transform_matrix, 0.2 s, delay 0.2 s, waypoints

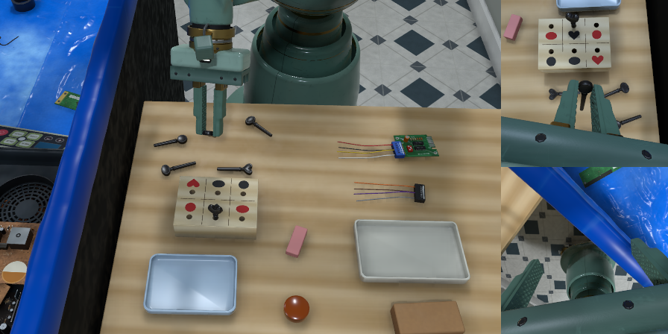R 519 -78 204, 0 0 -100, 0 -100 0, 110. L 670 184 105, 45 28 -85, 34 -93 -13, 17. Camera 1094 542 721, -51 -34 -79, -57 82 2
right matrix: 1.000 0.000 -0.001 0.519 0.000 -1.000 0.000 -0.078 -0.001 0.000 -1.000 0.204; gripper: 0.110
left matrix: 0.824 0.342 0.452 0.670 0.233 -0.931 0.281 0.184 0.517 -0.126 -0.846 0.105; gripper: 0.017

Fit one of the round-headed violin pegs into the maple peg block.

right matrix: 1.000 0.000 -0.001 0.520 0.000 -1.000 0.000 -0.078 -0.001 0.000 -1.000 0.204
left matrix: 0.499 0.460 0.734 0.739 0.148 -0.880 0.451 0.207 0.854 -0.116 -0.508 0.125; gripper: 0.000
